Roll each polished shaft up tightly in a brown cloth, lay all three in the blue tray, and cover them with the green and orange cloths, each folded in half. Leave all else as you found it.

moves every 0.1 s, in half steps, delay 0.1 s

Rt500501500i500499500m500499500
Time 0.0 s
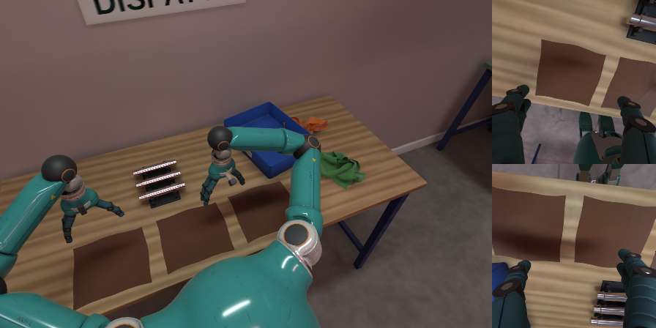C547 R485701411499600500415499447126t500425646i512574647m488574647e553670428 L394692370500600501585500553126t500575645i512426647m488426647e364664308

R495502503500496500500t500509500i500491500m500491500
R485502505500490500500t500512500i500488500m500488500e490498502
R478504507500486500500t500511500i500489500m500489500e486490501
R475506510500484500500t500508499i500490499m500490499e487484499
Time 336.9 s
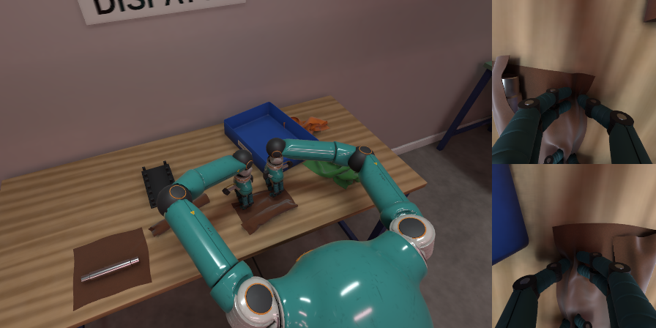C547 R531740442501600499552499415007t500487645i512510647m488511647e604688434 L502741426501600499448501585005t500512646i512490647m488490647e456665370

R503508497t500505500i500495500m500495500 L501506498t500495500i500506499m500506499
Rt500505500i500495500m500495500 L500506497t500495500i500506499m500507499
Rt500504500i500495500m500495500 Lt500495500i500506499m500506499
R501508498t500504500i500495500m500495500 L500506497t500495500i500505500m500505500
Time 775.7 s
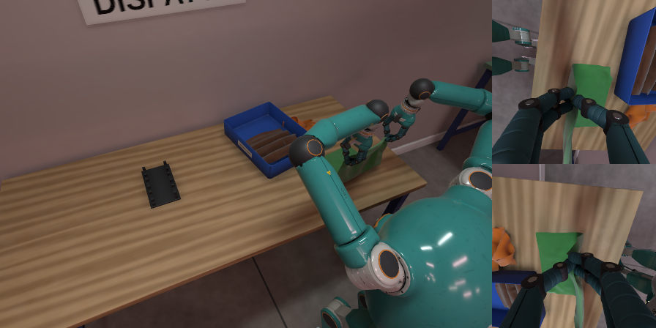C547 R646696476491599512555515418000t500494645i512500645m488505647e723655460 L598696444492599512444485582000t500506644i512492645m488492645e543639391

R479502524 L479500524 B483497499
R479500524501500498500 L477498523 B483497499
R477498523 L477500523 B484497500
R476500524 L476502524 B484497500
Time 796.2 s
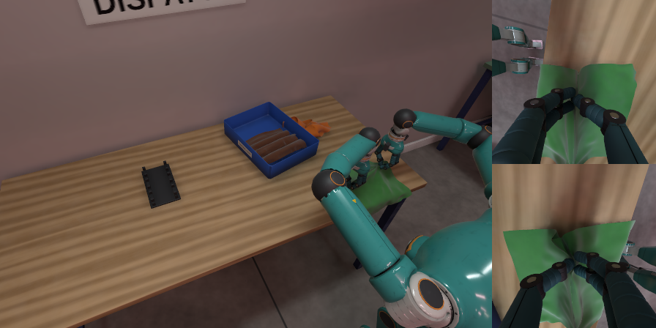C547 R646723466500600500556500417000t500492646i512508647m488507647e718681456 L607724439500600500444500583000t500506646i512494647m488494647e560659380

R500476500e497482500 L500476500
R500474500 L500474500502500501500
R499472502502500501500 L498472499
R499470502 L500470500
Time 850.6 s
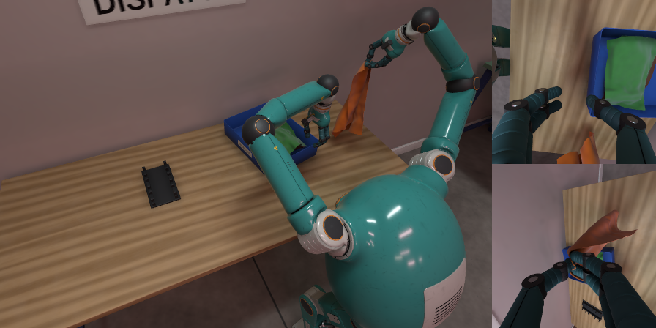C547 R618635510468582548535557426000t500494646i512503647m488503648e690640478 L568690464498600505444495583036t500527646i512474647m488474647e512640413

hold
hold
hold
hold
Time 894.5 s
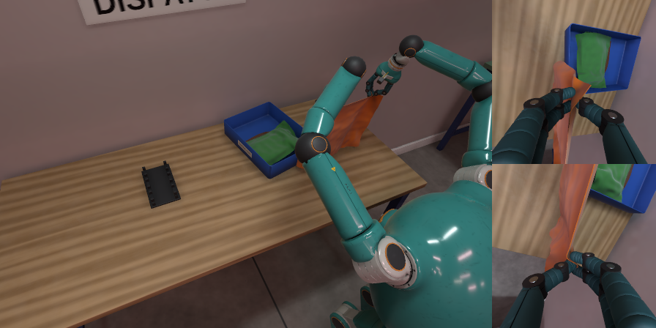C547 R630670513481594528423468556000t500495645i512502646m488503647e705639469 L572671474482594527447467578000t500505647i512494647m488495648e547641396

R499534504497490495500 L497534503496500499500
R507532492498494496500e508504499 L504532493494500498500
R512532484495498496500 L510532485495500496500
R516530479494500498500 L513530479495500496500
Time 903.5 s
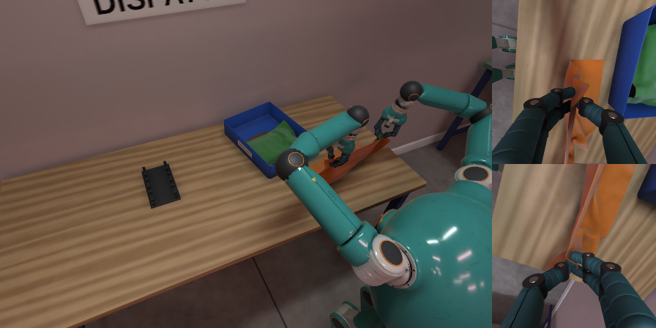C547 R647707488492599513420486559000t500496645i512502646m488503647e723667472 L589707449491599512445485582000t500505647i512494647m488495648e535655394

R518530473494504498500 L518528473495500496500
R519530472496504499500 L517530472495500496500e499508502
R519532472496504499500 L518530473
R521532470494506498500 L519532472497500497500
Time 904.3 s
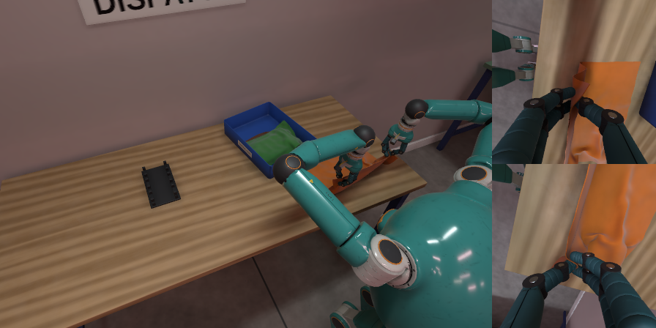C547 R655720476495600507426492566000t500496645i512502646m488503647e732665465 L597721436496600507444492583000t500505647i512494647m488495648e534660395

R519530469497510497500 L518532471495500496500
R519530472494508498500 L518530471
R519528472494508498500 L519528472497500497500
R519528472496508499500 L519528472496500499500
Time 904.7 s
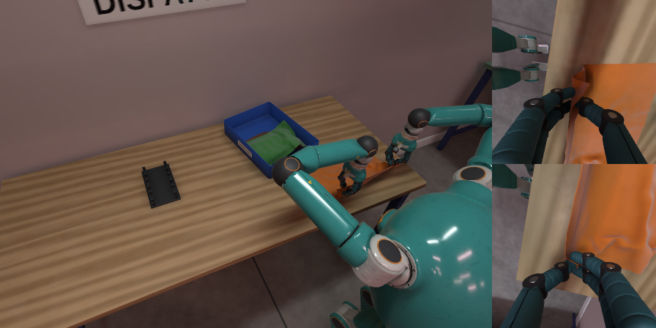C547 R659727469498600504430496571000t500496645i512502646m488503647e735664463 L601727430498600504444495583000t500505647i512494647m488495648e534664396

R518526473497510500500 L518526473496500499500
R517524475496510499500 L516524476497500497500
R516522476497512497500 L516524476497500497500
R514522478498512499500 L514522478
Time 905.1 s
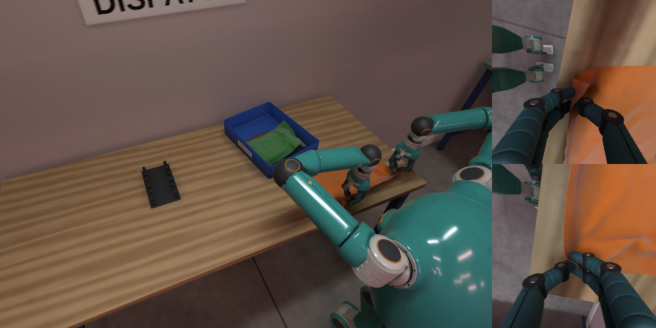C547 R663732464499600502435498576000t500496645i512502646m488503647e737664461 L605732425499600502444498583000t500505647i512494647m488495648e535666398

R513520479498510499500e508504494 L514520481498500499500
R509514484498508499500e506520500 L510514485498500499500
R506512487e509532502 L508510488
R508510491497506500500e511538499 L508508491
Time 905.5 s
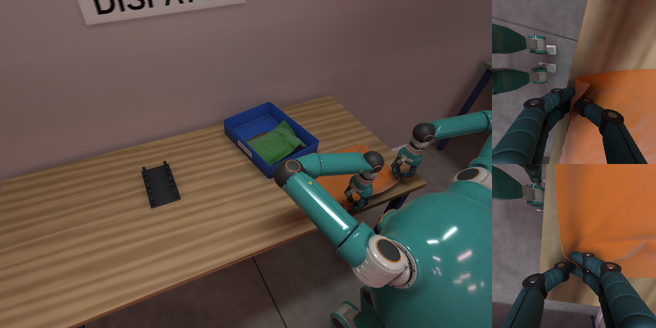C547 R665736460500600501441499580000t500496645i512502646m488503647e739667460 L607736421500600501444499583000t500505647i512494647m488495648e536669399

R504508490498502499500e509582511 L508510491
R502508491498502499500e501652517 L506510490498500499500
R505506497500506500500e499646507 L504506493
R507502501e500574497 L501502498
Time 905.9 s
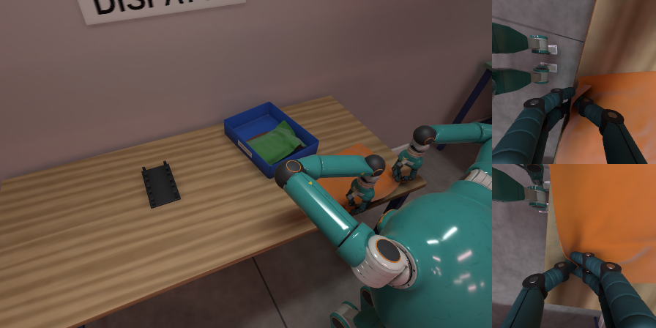C547 R666738458500600500443500582000t500496645i512502646m488503647e740691461 L609738419500600500444500583000t500505647i512494647m488495648e536670400

R503500500500502500500
hold
hold
hold
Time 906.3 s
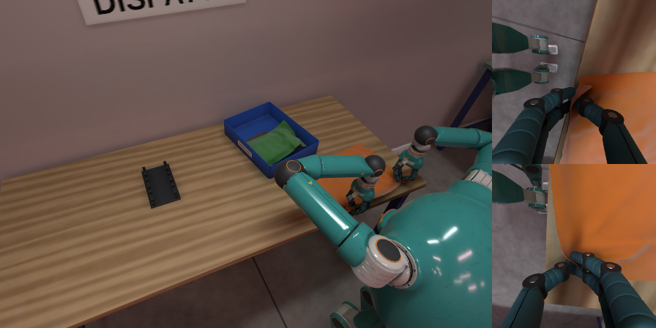C547 R667738458500600500444500583000t500496645i512502646m488503647e740693461 L609738419500600500444500583000t500505647i512494647m488495648e537670400

hold
hold
R520500502502508501500t500509495i500492496m500492495e531416474 L503502497t500487493i500509496m500511494
R528500501503510500500t500494499i500507500m500507499e536330457 L504504493t500503498i500495499m500496498
R511500491501500498500t500478501i500523501m500523500e491296465 L506502490t500520499i500480500m500480499
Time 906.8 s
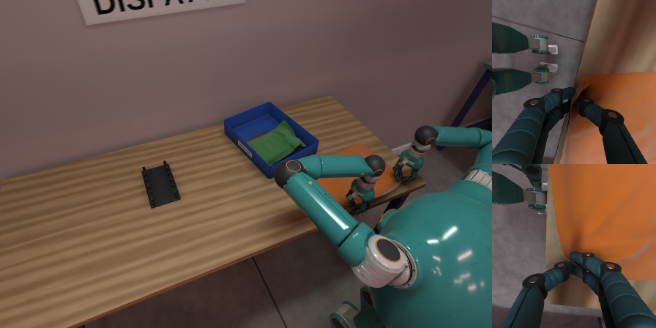C547 R669738459499600500447499585000t500496645i512503646m488503647e745676456 L609739418500600500444500583000t500505647i512494647m488495648e537671400

R487506481498492499500t500473501i500528501m500528500e457348489 L505502488t500526499i500475500m500476499
R486508482497492500500t500477501i500525500m500525500e474448499 L505504491t500524499i500479500m500477499e504494501
R495504488499496502500t500489499i500513499m500513499 L505500494t500513500m500487500e506492502
Rt500496500m500505500 Lt500504500i500496500m500495500
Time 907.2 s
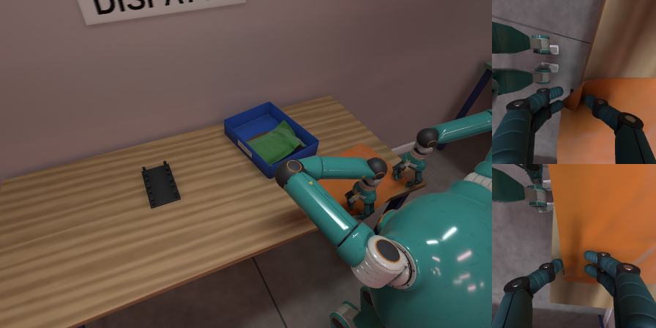C547 R668739455501600500444500583042t500470646i512529647m488529647e740658455 L610739416500600500444500583041t500530645i512471647m488472647e538670401

Ri500501500 L501500498
hold
Rm500499500
hold
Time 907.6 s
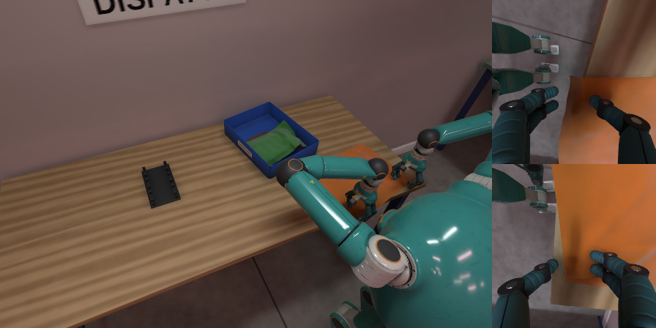C547 R669738455500600501444500583047t500468646i512531647m488532647e740659455 L611739416500600500444500583046t500532646i512469647m488469647e538670401

hold
hold
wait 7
R500488500 L501488498
R501476498 L501476498
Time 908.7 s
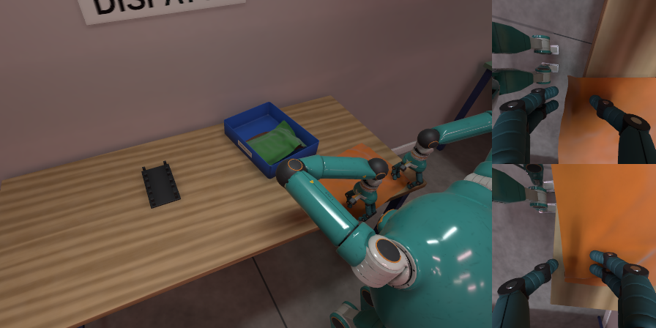C547 R669738455500600500444500583047t500468646i512531647m488531647e740659455 L611739416500600500444500583046t500532646i512469647m488469647e538670401

R501472498 L501470498
R503472497 L503472497
R501466498e507504492 L501466498
R501460498501498498500 L501460498
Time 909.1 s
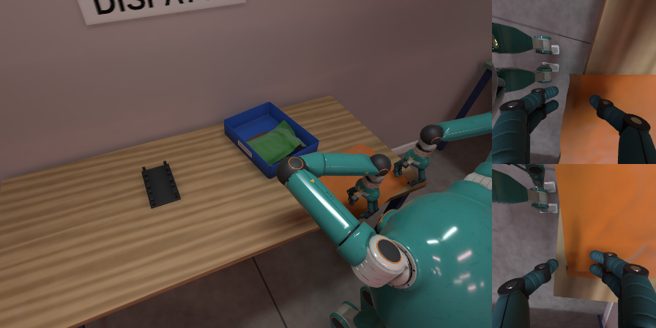C547 R669732455500600501444499583047t500468646i512531647m488531647e743662453 L611732415500600500444500583046t500532646i512469647m488469647e538665400

R500462500501490498500 L500460500
R497466503502480501500 L499468502
R498472506500474500500 L497472503502500501500
R496474507501474498500 L495474503
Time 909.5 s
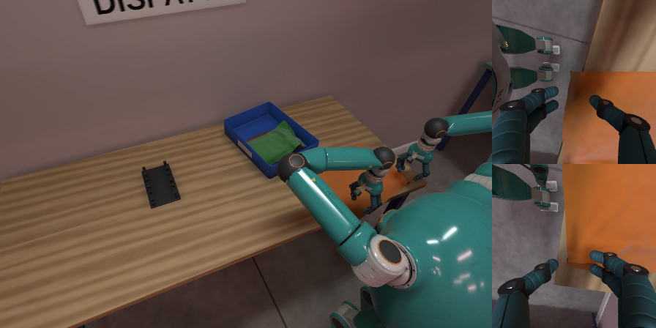C547 R669724455499600501436499577047t500468646i512531647m488531647e744662453 L611724416500600500444500583046t500532646i512469647m488469647e538661398

R495476509501474498500 L492474506502500501500
R494476510502474501500 L491474508
R494478513502474501500 L489478509
R494480513501472498500 L488480511502500501500
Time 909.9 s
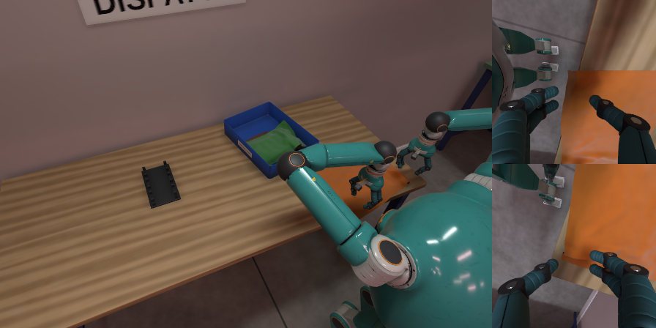C547 R668718457499600502422498562047t500468646i512531647m488531647e743660453 L609719417499600501444498583046t500532646i512469647m488469647e537658397

R492480515501472498500 L488480511
R491480516502472501500 L487480512
R491482516502472501500 L485482514502500501500
R493482517503470500500 L485482514
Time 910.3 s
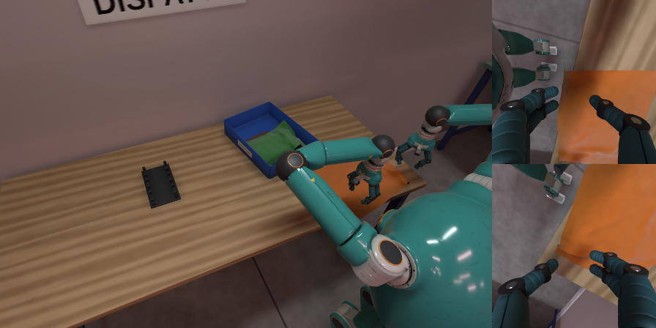C547 R666714460499600503411497545047t500468646i512531647m488531647e741658453 L606715420499600502444498583046t500532646i512469647m488469647e535656395

R491484519503470500500 L484482512502500501500
R490484518500472500500 L484484512
R490484518500472500500 L485484514502500501500
R491484516503470500500 L487484512
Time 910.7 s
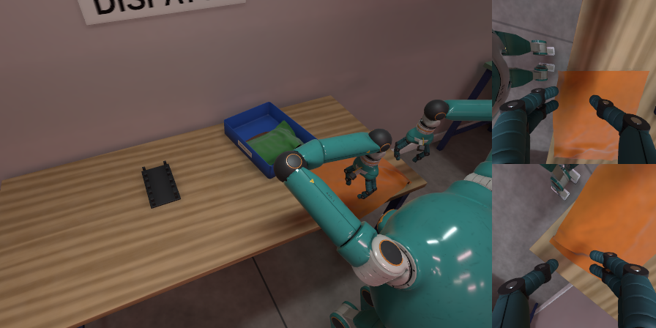C547 R664710464498600504403497524047t500468646i512531647m488531647e739655454 L603711422498600503444496583046t500532646i512469647m488469647e534655393

R492484515503470500500 L487484512
R491484513503470500500 L488486511502500501500
R492486512501470498500 L491486511
R492486512501470498500 L491484511
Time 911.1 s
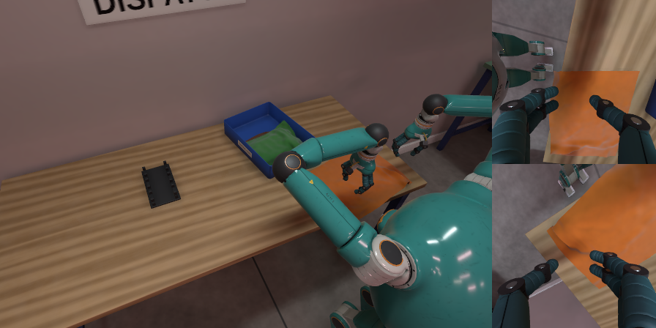C547 R662707467497600505400497501047t500468646i512531647m488531647e737652454 L600708425497600504444495583046t500532646i512469647m488469647e533654392

R494484513501470498500 L489484509
R494484510501470498500 L491484508
R494484510501468498500 L489484509502500501500
R492486512501470498500 L489486509
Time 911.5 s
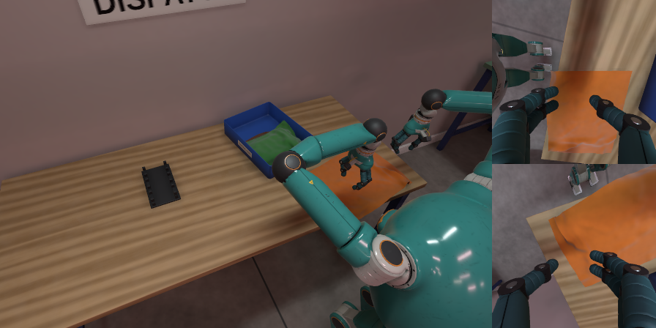C547 R661704469497600505402499478047t500468646i512531647m488531647e736650454 L598704427497600504444495583046t500532646i512469647m488469647e533652391

R494486513501470498500 L489486509
R494486510501468498500 L492484509
R494484510503468497500e492496503 L492484509
R494484510503470497500 L491486508
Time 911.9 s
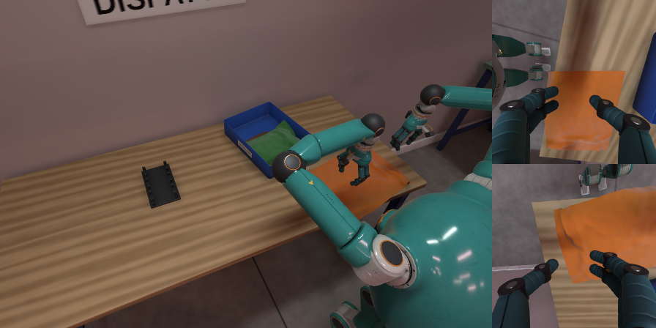C547 R659700472497600506410500456047t500468646i512531647m488531647e734648454 L596701429497600505444494583046t500532646i512469647m488469647e533651390

R492486512501470498500 L489486509502500501500
R492486512503470500500 L491486511
R494486510501470498500 L492486509
R494486510501470498500 L491486508
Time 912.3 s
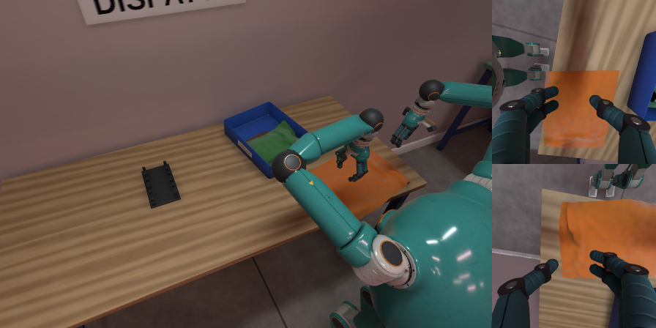C547 R658697474497600507423502436047t500468646i512531647m488531647e732647454 L594698431496600505444493583046t500532646i512469647m488469647e533650389

R494486510501470498500 L491486508e497490492
R494488510501468498500 L491488508
R494488510503468497500 L491488508502500501500
R494488510503470497500 L491488508
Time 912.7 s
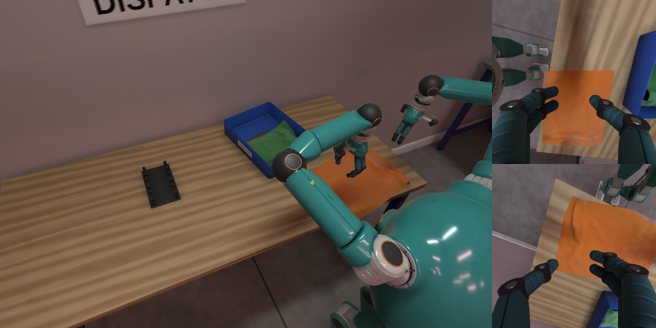C547 R656694477497600507440504420047t500468646i512531647m488531647e730644454 L592695433496600506444493583046t500532646i512469647m488469647e533649388

R495488509501472498500 L492486509
R495488509501472498500 L492488509
R495488509501470498500 L493490508
R494490510501470498500 L492490506
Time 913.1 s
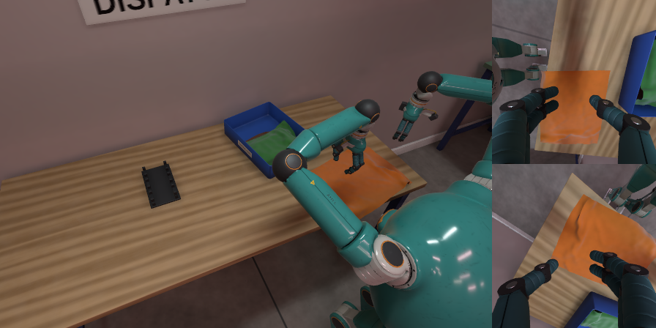C547 R655691479497600508459506409047t500468646i512531647m488531647e728643454 L590692435495600506444492583046t500532646i512469647m488469647e533648388

R494490510501472498500 L492490506503500500500
R493490508501472498500 L492490509
R493490508501472498500 L493490508
R495492509501472498500 L493492508
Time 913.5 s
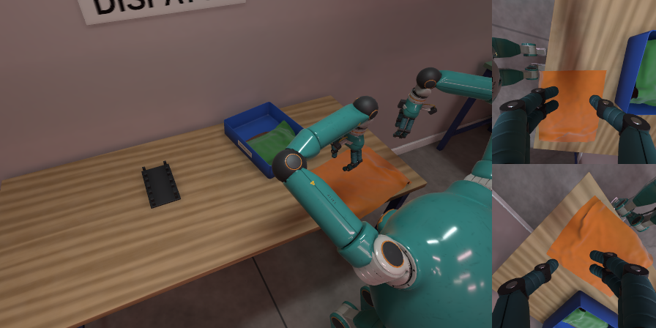C547 R654689480496600508480507402047t500468646i512531647m488531647e726642455 L588690436496600507444492582046t500532646i512469647m488469647e533647387

R496492507503472500500 L493492508
R496492507503472500500 L492492506
R493492508501472498500e493502505 L493492505
R493494508501472498500 L495492506502500501500
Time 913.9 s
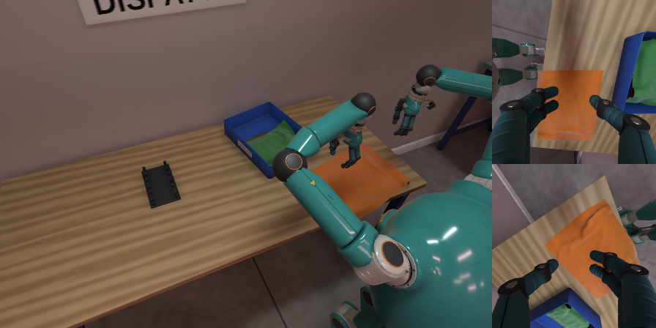C547 R653688482495600509499509400047t500468646i512531647m488531647e726641455 L587688438496600507444492583046t500532646i512469647m488469647e533647387

R495494506501474498500 L495494506
R495492506501474498500 L495494506
R495494506503474497500 L493496505
R496496507503476497500 L495496506
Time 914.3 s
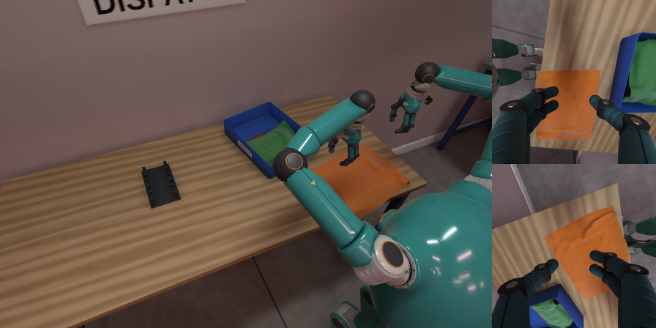C547 R651686484495600509522509403047t500468646i512531647m488531647e724641455 L586687439495600508444491583046t500532646i512469647m488469647e533647387

R496496507501476498500 L495496506
R496496505500476500500 L495496506
R496496505501476498500 L496496505502500501500
R496496505501478498500 L496496505
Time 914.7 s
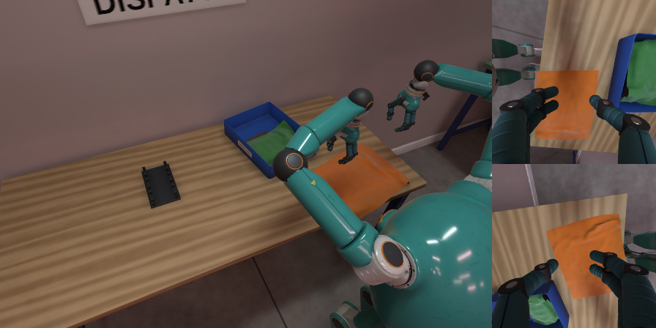C547 R650685485495599509537510408047t500468646i512531647m488531647e723641456 L584686440495600508444491582046t500532646i512469647m488469647e533647387

R497498503501486498500 L496498502
R499500502500494500500
hold
hold
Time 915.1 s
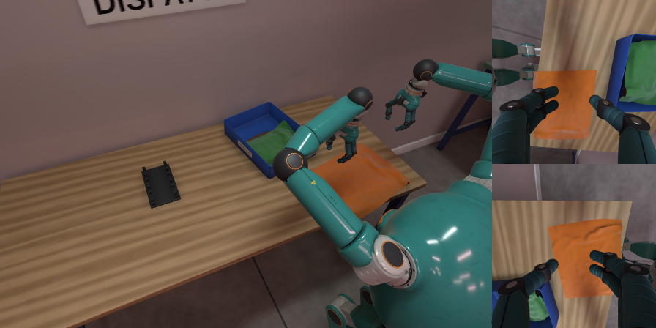C547 R650685485494599509547510413047t500468646i512531647m488531647e723640456 L584685441494599508444490582046t500532646i512469647m488469647e533646387

B503501500
B514503500
B529505500
B541508501
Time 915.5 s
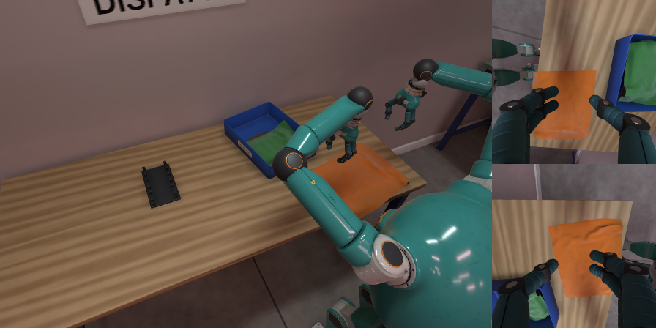C547 R649684486494599509547511413047t500468646i512531647m488531647e721640457 L583685441494599509444489582046t500532646i512469647m488469647e531646389

B544509501
B539508501
B525504500
hold
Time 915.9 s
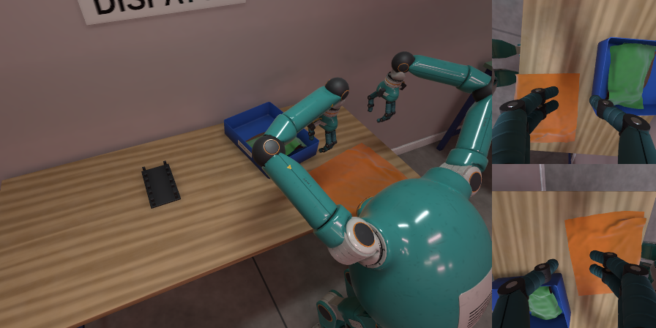C547 R633685501495600508548510413047t500468646i512531647m488531647e706640472 L567686457495600508444490582046t500532646i512469647m488469647e517646403

hold
hold
hold
hold
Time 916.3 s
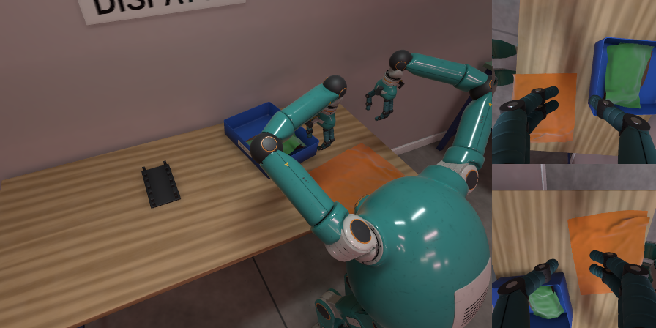C547 R635684501494599509547511413047t500468646i512531647m488531647e707640472 L569685456494599509444490582046t500532646i512469647m488469647e517646403

hold
hold
hold
hold
